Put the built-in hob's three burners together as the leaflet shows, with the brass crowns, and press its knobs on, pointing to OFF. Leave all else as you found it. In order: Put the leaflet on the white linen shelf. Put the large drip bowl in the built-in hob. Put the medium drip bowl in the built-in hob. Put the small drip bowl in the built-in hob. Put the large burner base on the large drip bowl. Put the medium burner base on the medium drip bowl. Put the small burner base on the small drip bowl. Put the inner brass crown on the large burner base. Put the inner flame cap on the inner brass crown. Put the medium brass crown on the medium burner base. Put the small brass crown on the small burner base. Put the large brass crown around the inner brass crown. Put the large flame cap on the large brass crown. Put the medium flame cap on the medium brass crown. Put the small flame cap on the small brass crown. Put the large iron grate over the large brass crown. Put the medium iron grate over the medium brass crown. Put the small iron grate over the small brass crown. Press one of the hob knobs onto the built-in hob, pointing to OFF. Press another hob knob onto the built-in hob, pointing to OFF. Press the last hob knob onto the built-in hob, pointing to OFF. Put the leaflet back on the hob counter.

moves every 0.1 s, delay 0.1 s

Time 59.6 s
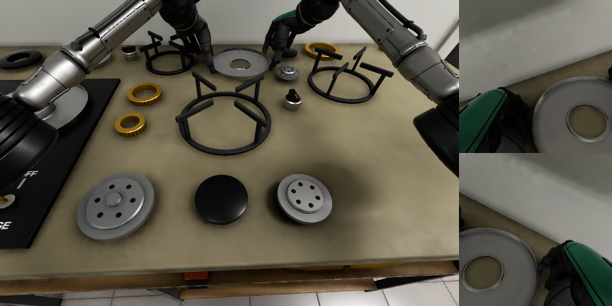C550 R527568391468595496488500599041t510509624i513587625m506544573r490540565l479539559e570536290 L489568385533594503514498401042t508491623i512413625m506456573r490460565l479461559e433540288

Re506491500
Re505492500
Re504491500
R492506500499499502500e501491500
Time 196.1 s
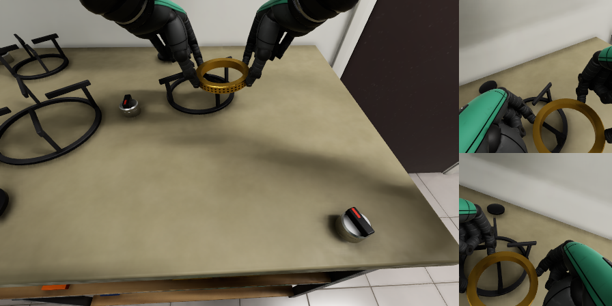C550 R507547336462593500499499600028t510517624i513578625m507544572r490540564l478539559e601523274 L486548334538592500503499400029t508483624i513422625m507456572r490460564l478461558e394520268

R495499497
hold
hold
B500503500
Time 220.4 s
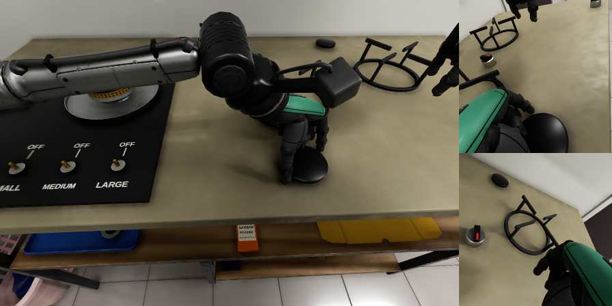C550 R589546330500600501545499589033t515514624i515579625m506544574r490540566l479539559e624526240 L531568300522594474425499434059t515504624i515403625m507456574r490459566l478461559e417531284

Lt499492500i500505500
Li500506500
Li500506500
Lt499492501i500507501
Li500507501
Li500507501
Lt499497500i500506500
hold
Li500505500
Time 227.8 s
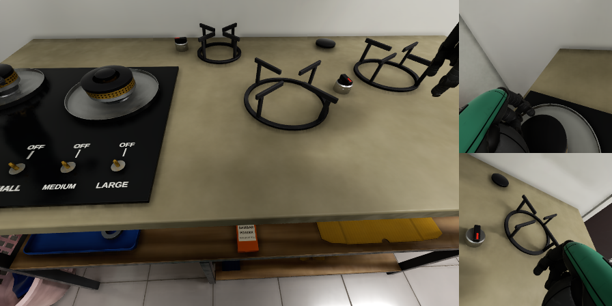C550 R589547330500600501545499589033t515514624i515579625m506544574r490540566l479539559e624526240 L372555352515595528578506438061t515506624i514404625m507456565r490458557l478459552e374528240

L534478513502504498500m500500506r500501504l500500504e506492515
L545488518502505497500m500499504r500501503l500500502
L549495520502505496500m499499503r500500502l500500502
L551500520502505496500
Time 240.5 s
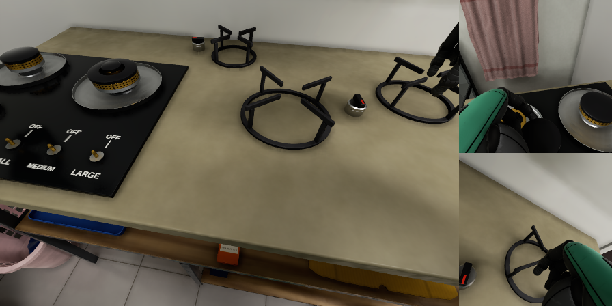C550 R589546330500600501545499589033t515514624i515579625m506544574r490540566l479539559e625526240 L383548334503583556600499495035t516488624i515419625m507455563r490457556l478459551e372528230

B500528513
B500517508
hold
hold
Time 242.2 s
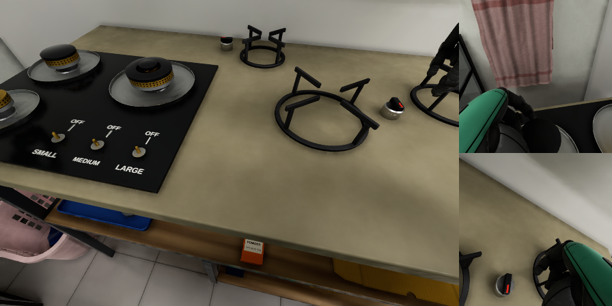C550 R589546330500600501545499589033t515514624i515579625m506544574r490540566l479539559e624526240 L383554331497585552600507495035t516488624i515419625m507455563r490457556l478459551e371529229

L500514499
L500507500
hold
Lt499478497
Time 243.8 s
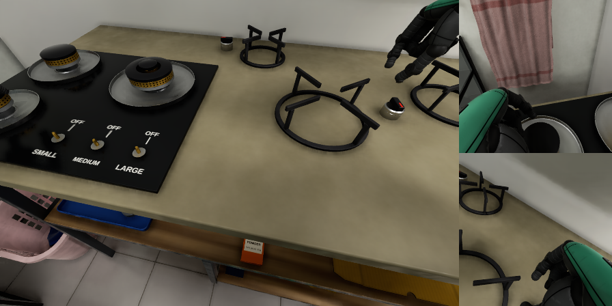C550 R573546338474596502508500600019t515522624i515570626m506543574r490540566l478539559e623527242 L387551330498586551599508491037t515489624i515418626m507457572r490460564l479461558e372528231

R487499508501490507500t500501500i500498500r501500500 L546486497498514500500t500489500i500511500
R491500505500493505500i499500500m500500501 L551495497498516499500t500491500i500505500
R495499503500496503500i500498500m500501500 L553498497498516499500i500506500e504496514
Rt500501500i500501500m500500501 L554499496497516500500t500498500i500504500e505495517
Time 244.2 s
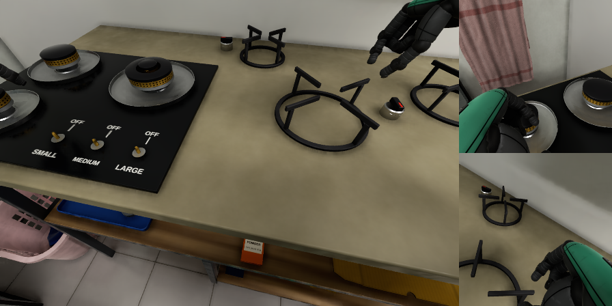C550 R568546341466594499497500600018t515523624i515569626m506543574r491540566l478539559e622528245 L408547329509587548595507470020t515477624i515427626m507456574r490460566l479461560e373527236

Rt500501500 L554499496497516500500e506495519
R501500499i500501500 L553500496498516500500t501492498i501510498m500500499r500500499l500500499
L553499497498516500500t500498500i500501500m500500501r500500501l500500499
L553499497497517500500l501500500
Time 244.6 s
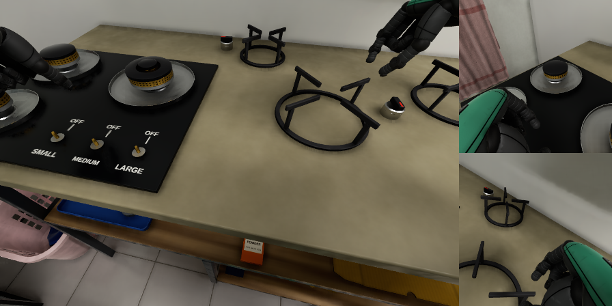C550 R569545341466594499497500600017t515524624i515570626m506543575r491540566l478539559e622528244 L432547327519589541585506448012t516473624i516435625m507456573r490460565l479461559e377525245

L554499497497517500500r500500501l500500501
R500500500 L554499497498516500500e516494527
L554499497498516500500t500501500e518492527
L554499496498516500500
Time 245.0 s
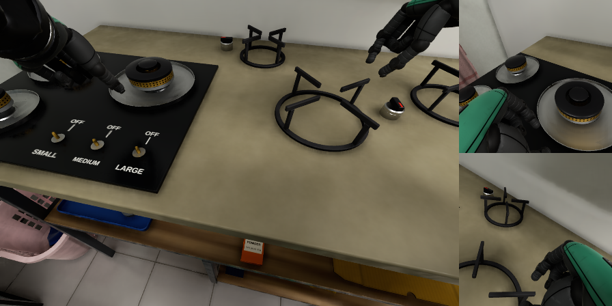C550 R569546341466594499497500600017t515524624i515570626m506543575r491540566l478539559e622528244 L455547325528591532570504429016t515475624i516431626m507456575r490460566l478461560e384524257

L554500496498516501500
L553499497498516501500
L553499497498516501500e527494526
L554498497499516500500
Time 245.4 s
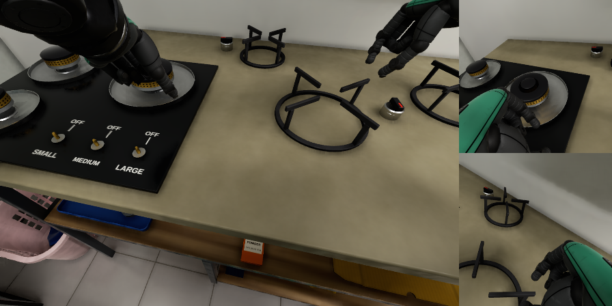C550 R569546341466594499497500600017t515524624i515570626m506543575r491540566l478539559e622528244 L479547323532592521551502414017t515476624i516431626m507456575r490460566l478461560e395522269

L554498497499517501500
L554499497498517501500
L554500497498516501500e535495520
L554499496499516501500e537494518
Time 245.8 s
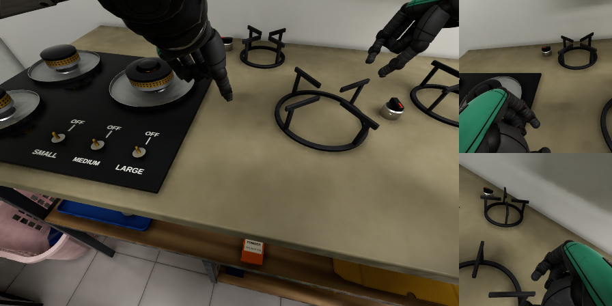C550 R569546341466594499497500600017t515524624i515570626m506543575r491540566l478539559e622528244 L502547321535593510529500404017t515476624i516431626m507456575r490460566l478461560e410520279

L553499496500516501500e538497516
L550499497500515501500e536498513
L540499498500512501500e530497509
L529499498500508501500e522499506
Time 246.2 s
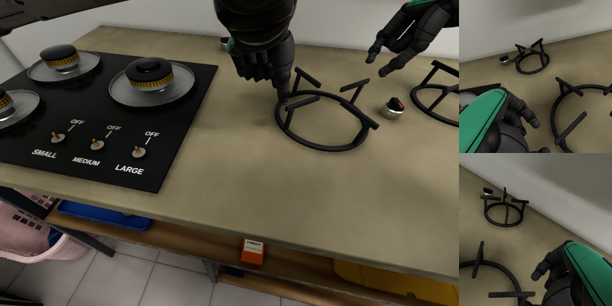C550 R569546341466594499497500600017t515524624i515570626m506543575r491540566l478539559e622528244 L523547320534594502507500400017t515476624i516431626m507456575r490460566l478461560e424519285

L515499499500504500500e511500503
hold
hold
hold
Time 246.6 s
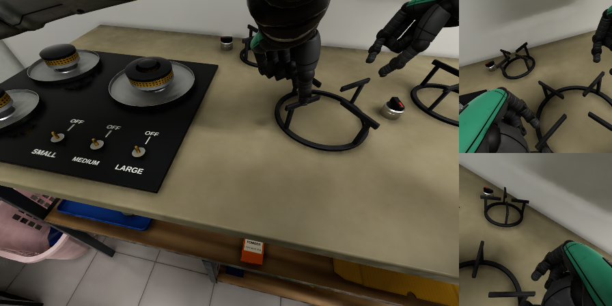C550 R569546341466594499497500600017t515524624i515570626m506543575r491540566l478539559e622528244 L527547319533594501504499400017t515476624i516431626m507456575r490460566l478461560e428518286

R499509503 L498509504
R499519506t500502500i500497500 L498518507t500497500i500504500
R499524505t500505500i500494500 L498523506t500495500i500506500
R500521502 L499521503500501499500t500495500i500506500
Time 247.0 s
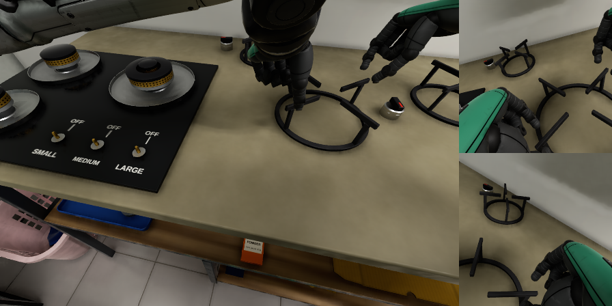C550 R568553342466594499496500600013t515527624i516566626m506543575r491540566l478539559e622529244 L527554321534594500504499400011t515472624i516435626m507456575r490460566l478461560e427522286

R500513500t500504500i500494500 L499512500t500495500i500506500
Rt500504500i500494500 L500504498500500500500t500496500i501506500
Ri500494500 L500500499t500496500i501506500
Rt500504500i501494500 Lt500496500i501507500
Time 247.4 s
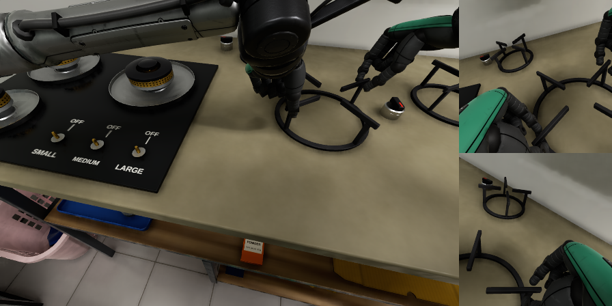C550 R568556343466594499497500600005t515531624i516560626m506543575r491540566l478539559e622530244 L526556321534594500503499400004t515468624i516442626m507456575r490460566l478461560e426524286

Rt500504500i501494500 Lt499496500i500506500
Rt500504500i501494500 Lt499499500i500506499
Rt499504500 Lt500493498i501508497m500500499r500500499l501500499
Rt499504500i500499499 Lt502485494i503514493m500500497r500500497l501500497
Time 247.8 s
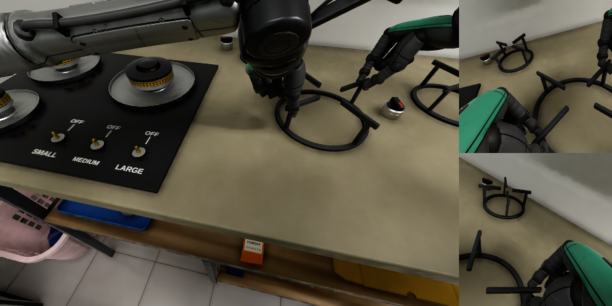C550 R568556343466594499497500600000t515535624i516555627m506543575r491540566l478539559e622530244 L526556321534594500503499400000t515467625i516447626m507456575r490460566l479461560e426524286

Rt500501500i501495499 Lt502479492i504518491
Rt502511496i502486495m500500498r499500499 Lt501481493m500500497r500500497l501500497
Rt503522491i504477490m500500497r500500497l501500497 Lt501480492i504520490m500500497r500500497l501500497
Rt504529487i505471485m500500497 Lt502477491i505522489m500500497r500500497
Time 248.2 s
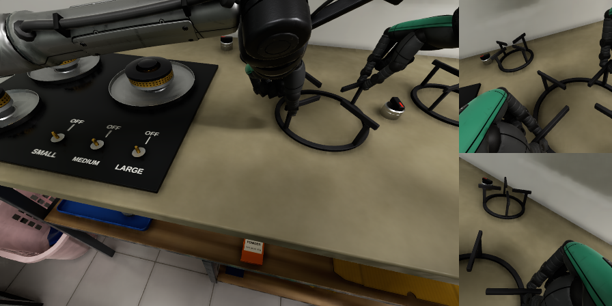C550 R568556343466594499496500600000t514536624i517551626m506543572r490540564l479539558e622530244 L526556321534594500503499400000t516464624i517447625m507456570r490460562l479461556e426524286

Rt505528487i506473486m500500497r500500497 Lt502475489i505525487m500500497r500500497l500500498
Ri506472486m500500497r500500497l501500498 Lm500500497r500500497l500500498
Rm500500497l500500498 L500498499m500500497l500500498
Rt506527488m500500497r500500497l500500498 Lm500500497r500499497l500499498
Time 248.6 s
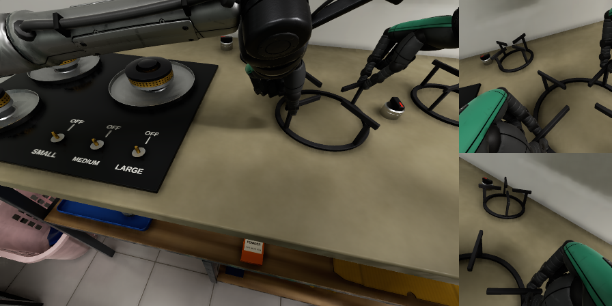C550 R568556343466594499496500600000t513537624i517551626m506543569r491540561l479539555e622530244 L526556321534594501504499400000t517464624i517447625m507456567r490460559l479461553e426524286

R500498499m500500497r500500497l500500498
Lt501476489m500500497l500499499
Rt507528487m500500497r500501498l500501498
Lm500499498r500499499l500499499
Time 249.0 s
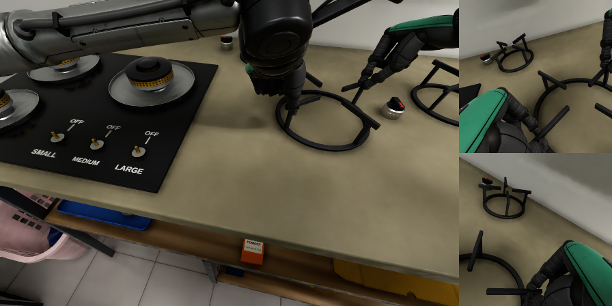C550 R568556342466594499497500600000t513537624i517551625m506543566r491540558l479540553e622530244 L526556321534594501503499400000t517463623i517447625m507456564r490459557l478459552e426524286

R499497500 L500497500
R499495500m500501498r499501499l500501499 L500494500
R500492499 L500491499r499499499
R500489499 L500490499
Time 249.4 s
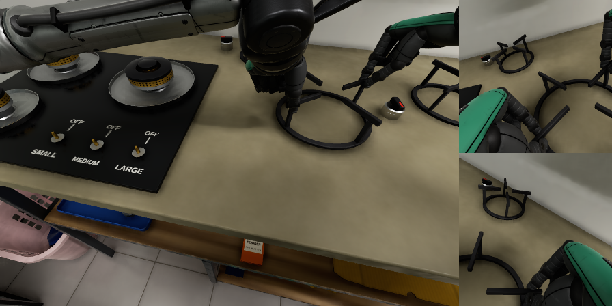C550 R568554342466594499497500600000t514537624i517551625m506544563r490541557l478541552e622529244 L526554321534594501504499400000t517463623i517447625m507455563r490458556l478459551e426523286

R499482499t507527488m500501499r500502499l500501499 L500483499e501489499
R499472499e497491507 L500471499
R495462501e495489511 L496461500
R487457503e491488518 L488457502
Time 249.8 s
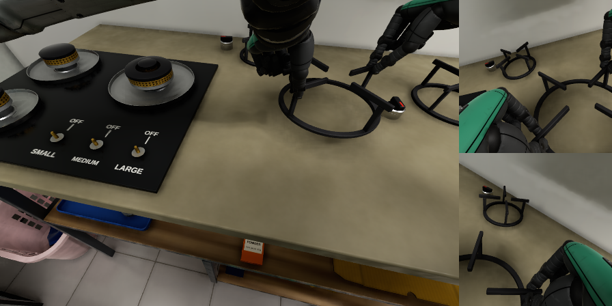C550 R568543343466594499497500600000t514537624i517551625m506545562r490543556l478542551e621526247 L526543321534594501503499400000t517464623i517447625m507455563r490458556l478459551e427517285

R475465507500499499500 L475465506500499500500
R461480511t508528488i505473487 L462480510
R453494515499499500500 L454493512500499500500
R451497516500498500500 L451498513500498500500t500476490r500499500
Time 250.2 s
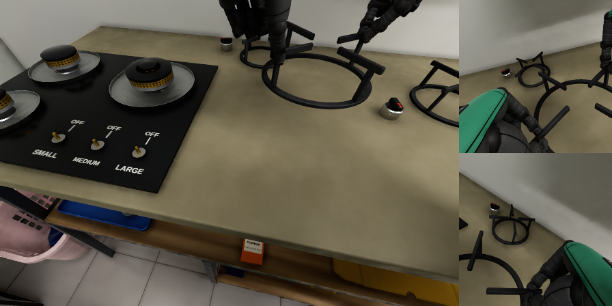C550 R550534349467594498495501600000t514536624i517550625m506545562r490543556l478542551e614523259 L509534326534594501505500400000t517463623i517447625m507455563r490458556l478459551e417516282

R451498515e476493529 L452499513
R451498514500499500500e474491527 L452499512500499500500
R451498515500498501500 L452498512500499500500
R451499515 L452499512500498500500
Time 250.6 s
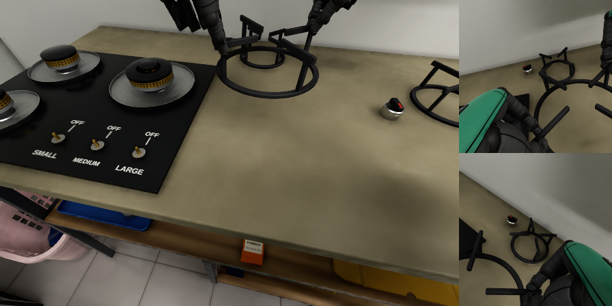C550 R532534355467594497492501600000t514536624i517550625m506545562r490543556l478542551e602521272 L491535332534594502508500400000t516464624i517447625m507455563r490457556l478459551e402520275

R452499515501499500500 L453499512e473505480
R452498515501499500500t509529487i505475487 L453499512500499500500e475504479
R452498515501498500500 L452498512500498500500e478505480
R452498515 L452498512500498500500e480505480
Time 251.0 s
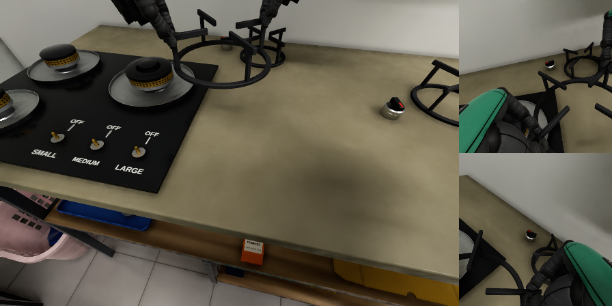C550 R511534361467594496489500599000t515536624i517551625m506545562r490543556l478542551e587518282 L471534337534594503510499401000t516463624i517447625m507455563r490457556l478459551e391522266

R452500515500499500500 L452499512e483506482
R452498515500499501500 L452498513500499500500e485503482
R452499515501499501500 L453499512500498500500
R453498515501499500500 L453498511501498501500
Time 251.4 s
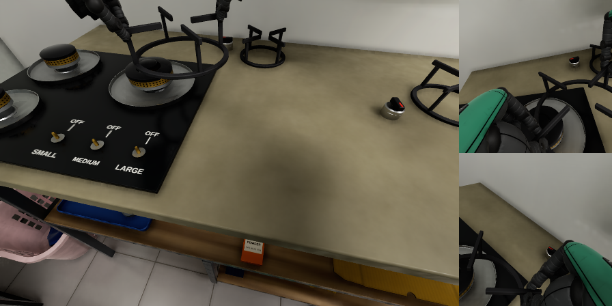C550 R490534368467594495487501599000t515536624i517551625m506545562r490543556l478542551e567516288 L450534343534594503513499401000t516463624i517447625m507455563r490457556l478459551e385524258

R458499513501499500500 L458499510
R466498511501499500500 L466499508500499500500
R479498507 L479499505t499476489
R492498503 L491498501
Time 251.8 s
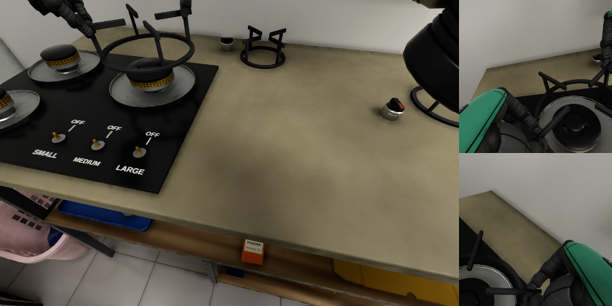C550 R475534373468594494485501599000t515536624i517551625m506545562r490543556l478542551e548514289 L436535347534594504514499401000t516463624i517447625m507455563r490457556l478459551e382526254

hold
R502498500
Ri505475488
R501504500500500501500 L500503499500499501500
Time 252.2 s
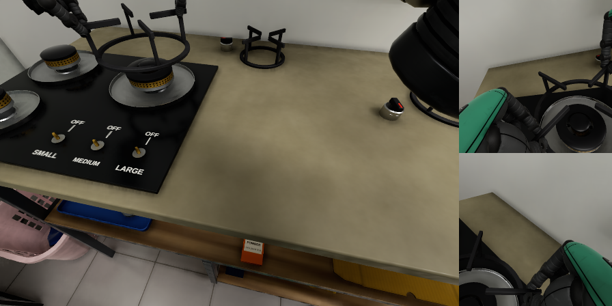C550 R474534373467594495485500599000t515536624i517551625m506545562r490543556l478542551e547514289 L435535347534594504514499401000t516463623i516447625m507455563r490457556l478459551e382526254

R501513499500499503500t509530486e512507503 L501510498500499502500
R502524500500499504500 L502519497500499504500
R501533500500499505500 L502526497500499505500
R501532500500499504500 L501527497500499504500
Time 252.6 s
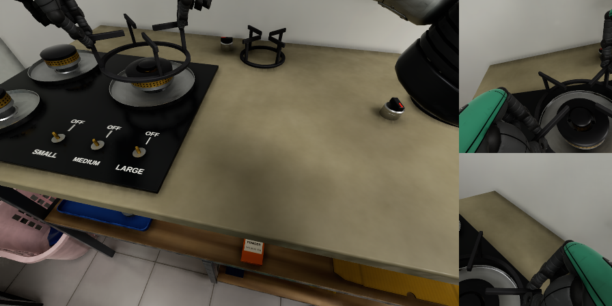C550 R474544373463593494483499599000t515536624i517551625m506545562r490543556l478542551e553520290 L436542347529596505517500401000t516463623i516447625m507455563r490457556l478459551e381528253

R501526500 L500523498
R502516500 L502515499
R505508502 L504508501e500499500
R505503502501500500500 L504504501501500499500
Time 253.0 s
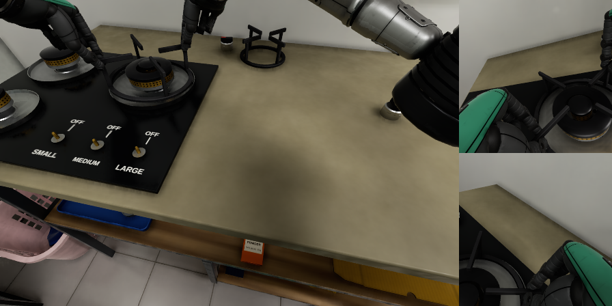C550 R475552373461592494483499598000t515536624i517551625m506545562r490543556l478542551e556525291 L436550347527596505517500401000t516463623i516447625m507455563r490457556l478459551e380529252

R502500500502500498500 L501504499502500498500
R499499498502501496500 L498507497502500497500
R498499498502501496500 L497507498502500496500
R499499499502500497500 L497505498502501497500
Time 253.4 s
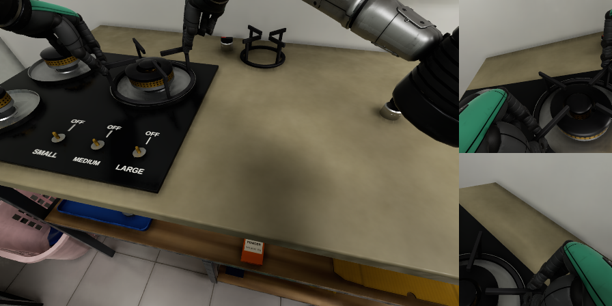C550 R475553373465594497483497598000t515536624i517551625m506545562r490543556l478542551e555524291 L436553347531595508518502402000t516463623i516447625m507455563r490457556l478459551e379530249

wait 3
R501498500t507523491i503481492 L500498499500500500500t498482493i504520491
Rt503508498i501493498 Lt499494498i501507497
Rt500499500i500501500 Lt500501500i500499500
Rt500499500i499501500 Lt500501500i500499500
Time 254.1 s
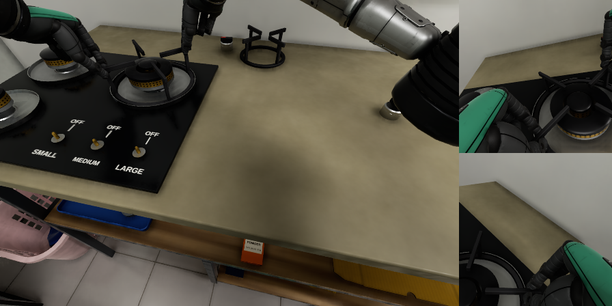C550 R474553373466594497482496598000t515535625i517551626m506545562r490543556l478542551e555524291 L436554346532594509517503402000t516464624i516446625m507455563r490457556l478459551e378531248

Rt500499499i499502500 Lt500502500i500499500
R500497499t500499499i499504500 L500497500t500502500i500499500
R502488499t501497499i499509500m500499502r500499501l500499501 L502488500t500506500i499493500m500500502r500501501l500501501
R507478498t501491500i498519499m500499506r500497503 L506480499t499509500i499488499r500500503l501502503
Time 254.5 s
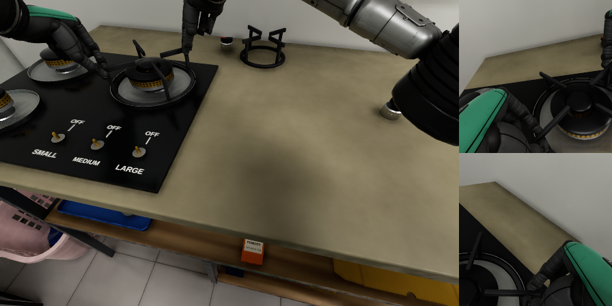C550 R475552373466594497483496598002t515531624i517551626m506545562r490543556l478542551e555523290 L436553346532594509517503402002t516467624i516444626m507455563r490457556l478459551e378530249

R522477497500498500500t500490500i498518498r500498506l501498505e518489498 L519477498500498500500i499490500m500501507r500501504l501502505
R538484496499496500500t500495500i499511499l501499504e532494497 L534480498499497500500t499503500m500503506r500503504l500501503
R549492495499495500500t500501500i500502501m500498504r500500503l501499506e541501495 L546488499499496500500m499501507r500502505l500500502
R552497495499494500500m500498504r500500502e542506493 L550496499499495500500m499500505r500501505l500500502
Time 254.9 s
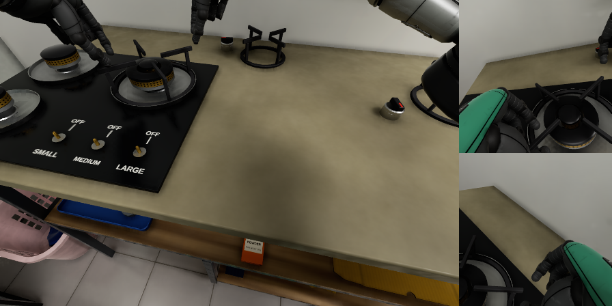C550 R486544372466594496479497598019t515523624i515569624m506544568r490540562l479540555e567521289 L446544346532594509520502402014t515474624i515433625m507457570r490460561l478461555e383528257

R552499495499494500500m500499504r500500502l500499504e540507491 L551500498499495500500t500500501
R552499494499494499500r500500502l500500502e536507490 L551500497499496500500r500500502l501500502
R552499494499495499500m500501502r500500502l500500501e533506488 L551499498499496500500r500500501l501500502
R552499495499495500500r500500502e530505487 L551499498499495499500r500500501
